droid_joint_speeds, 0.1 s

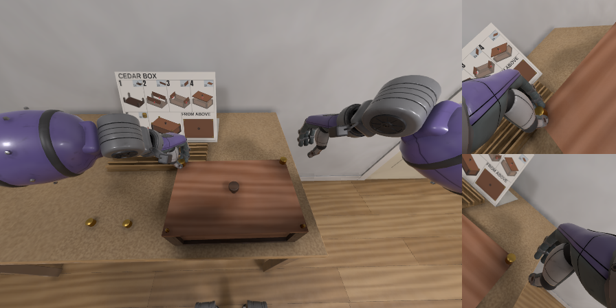R joints 70 64 -41 128 55 -79 42, 470 -221 197, 0 0 -100, 98 19 0, 29, tips 15 25 124, 21 69 126, 4 68 125, -12 69 122. L joints 107 61 -97 126 47 -58 59, 471 159 130, 0 0 -100, -95 31 0, 13, tips 16 -32 124, 21 -60 125, 4 -60 125, -12 -55 122. Torso joints 441. Base. Head 0 49. Camera 160 0 522, 66 0 -75, 0 -100 0

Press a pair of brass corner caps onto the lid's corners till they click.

[0.00, 0.00, 0.00, 0.00, 0.00, 0.00, 0.00, 0.70, 0.000, 0.000, 0.000, 0.000, 0.000, 0.000, 0.000, 0.000, 0.000, 0.000, 0.000, 0.000, 0.03, 0.01, 0.02, 0.02, 0.04, -0.02, -0.02, 1.00, 0.000, 0.000, 0.000, 0.000, 0.000, 0.000, 0.000, 0.000, 0.000, 0.000, 0.000, 0.000, 0.000, 0.000, 0.000, 0.00, 0.00, 0.00]
